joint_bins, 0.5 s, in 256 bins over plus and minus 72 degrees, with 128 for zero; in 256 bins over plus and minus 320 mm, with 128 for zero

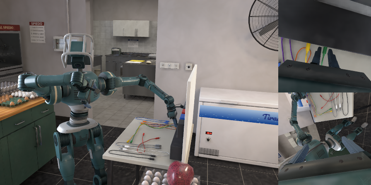R joints -62 141 74 79 -18 94 -172, 419 -114 412, -48 61 -62, 35 -52 -78, 110. L joints 98 90 -122 84 80 -51 35, 392 632 62, 26 19 -95, 59 -81 -1, 23. Torso joints 490. Base. Camera 1606 -738 771, -75 61 -24, 63 78 2

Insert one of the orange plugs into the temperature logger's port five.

128 128 128 128 128 128 128 255 127 143 141 150 110 108 164 52 128 128 128 128
